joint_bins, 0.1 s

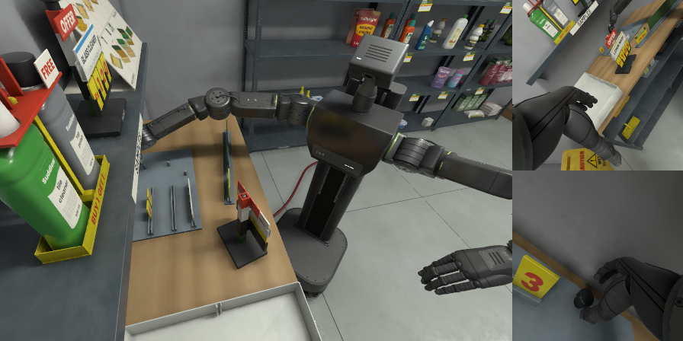R joints 96 59 -119 44 76 -37 48, 615 -654 905, 12 -12 -98, 69 -70 17, 53, tips 13 6 105, 20 72 105, 6 72 106, -8 34 56, -18 33 50. L joints 138 68 -114 88 128 -81 -36, 482 340 1148, 1 0 -100, -55 84 0, 81, tips 13 10 103, 18 -89 104, 3 -90 105, -11 -90 102, -24 -88 86. Torso joints 660. Base. Camera 885 118 1609, -61 -37 -70, -58 81 7

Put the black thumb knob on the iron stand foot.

125 127 128 127 128 130 129 154 128 129 128 128 124 128 128 124 128 128 128 128 128 128 128 128 128 128 128 128 128 128 255 128 128 128 128 128 128 128 128 128 128 128 128 128 128 128 128 128 128 128
